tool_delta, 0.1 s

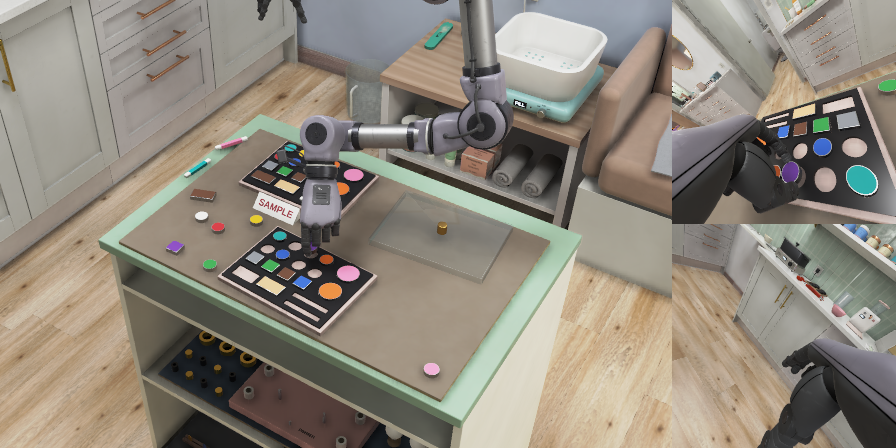R -140 1119 2164, 0 100 0, -97 0 23, 96, tips 15 -12 123, 26 105 124, 5 106 125, -16 106 122, -40 102 103. L -43 1173 1303, 0 100 -1, 5 1 100, 12, tips 15 -28 124, 22 -66 126, 5 -45 64, -12 -42 57, -28 -39 52. Base. Camera 1222, 0 65 76, 100 0 0

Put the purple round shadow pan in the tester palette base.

R500500500 L500499503500500500488t501493498i500507498m500500500r500501501l500501501 B500500500
